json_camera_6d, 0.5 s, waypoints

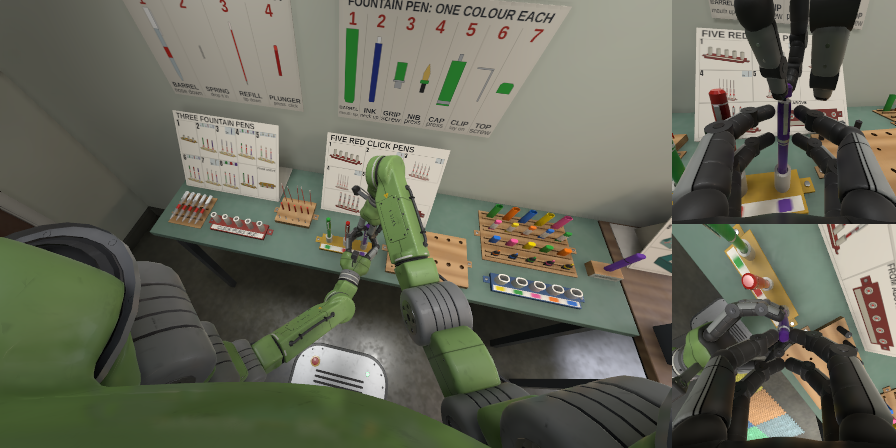R 114 14 794, 0 51 86, 68 -63 38, 10, tips 18 -12 146, 18 13 147, -18 8 144, -18 -7 144. L 100 34 842, 36 -79 50, 93 31 -19, 20, tips 19 18 146, 18 -18 146, -18 -18 146, -18 18 146. Base. Camera 840, 0 -52 -86
{"right": {"position": [0.114, 0.014, 0.794], "rotation": [-0.735, -0.580, 0.351, 0.678, -0.632, 0.376], "gripper": 0.010, "thumb": [0.018, -0.012, 0.146], "index": [0.018, 0.013, 0.147], "middle": [-0.018, 0.008, 0.144], "ring": [-0.018, -0.007, 0.144]}, "left": {"position": [0.100, 0.034, 0.842], "rotation": [0.005, -0.532, -0.847, 0.932, 0.308, -0.188], "gripper": 0.020, "thumb": [0.019, 0.018, 0.146], "index": [0.018, -0.018, 0.146], "middle": [-0.018, -0.018, 0.146], "ring": [-0.018, 0.018, 0.146]}, "base": [0.000, 0.000, 0.000]}

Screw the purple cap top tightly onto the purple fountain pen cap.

{"right": {"position": [0.114, 0.016, 0.798], "rotation": [-0.735, -0.580, 0.351, 0.678, -0.631, 0.376], "gripper": 0.000, "thumb": [0.018, -0.008, 0.144], "index": [0.019, 0.005, 0.144], "middle": [-0.018, 0.008, 0.143], "ring": [-0.018, -0.006, 0.143]}, "left": {"position": [0.100, 0.034, 0.843], "rotation": [0.005, -0.532, -0.847, 0.932, 0.309, -0.189], "gripper": 0.000, "thumb": [0.019, 0.010, 0.145], "index": [0.018, -0.008, 0.144], "middle": [-0.018, -0.008, 0.144], "ring": [-0.018, 0.008, 0.144]}, "base": [0.000, 0.000, 0.000]}
